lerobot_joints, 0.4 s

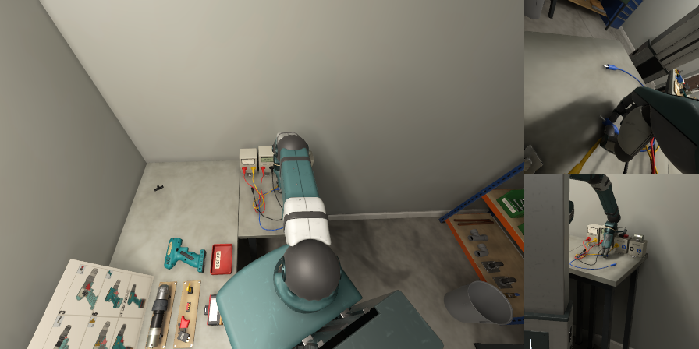R joints 27 87 54 69 163, 512 -233 -1, 17 11 -98, -97 22 -14, 1, tips 17 34 106, 19 56 108, 7 44 64. Torso joints 886. Base. Camera 5 139 950, 53 -28 -80, -47 -88 0
{"j1.pos": 26.7, "j2.pos": 86.9, "j3.pos": 53.9, "j4.pos": 69.5, "j5.pos": 162.9, "grip.pos": 1, "thumb_x.pos": 17.4, "thumb_y.pos": 33.9, "thumb_z.pos": 106.4, "index_x.pos": 18.9, "index_y.pos": 56.1, "index_z.pos": 107.8, "middle_x.pos": 6.8, "middle_y.pos": 43.8, "middle_z.pos": 63.7, "t1.pos": 886.4, "forward.pos": 0.0, "left.pos": 0.0, "turn_left.pos": 0.0}

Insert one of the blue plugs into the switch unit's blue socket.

{"j1.pos": 29.3, "j2.pos": 90.9, "j3.pos": 46.6, "j4.pos": 81.0, "j5.pos": 162.1, "grip.pos": 0, "thumb_x.pos": 17.8, "thumb_y.pos": 39.6, "thumb_z.pos": 103.6, "index_x.pos": 19.6, "index_y.pos": 51.6, "index_z.pos": 105.4, "middle_x.pos": 6.8, "middle_y.pos": 44.3, "middle_z.pos": 63.4, "t1.pos": 886.4, "forward.pos": -0.1, "left.pos": 0.0, "turn_left.pos": 0.0}
